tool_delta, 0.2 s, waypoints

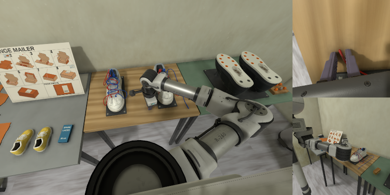R 17 602 382, 2 100 1, -30 0 95, 18. Base. Head -9 54. Camera 620, 0 80 59, 100 0 0

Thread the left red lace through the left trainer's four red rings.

R481503497 B500500500
